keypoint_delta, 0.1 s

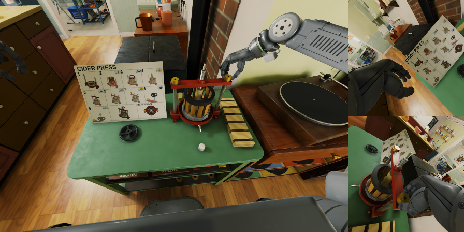R 224 303 445, 0 100 -1, -86 0 51, 20, tips 11 24 104, 18 58 105, 4 57 105, -11 53 102, -23 54 92. L -439 199 309, 0 100 0, -10 0 -99, 20, tips 12 -23 105, 20 -55 106, 5 -56 105, -8 -33 56, -18 -33 50. Base. Head -6 52. Camera 541, 0 78 62, 100 0 0

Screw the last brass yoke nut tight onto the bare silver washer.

R499500500485500504517499498t504524490i499484495m500493497r500500500l500500500 L499500500500500496501500504t500500500i500501500m500500500l500500500 B500500500
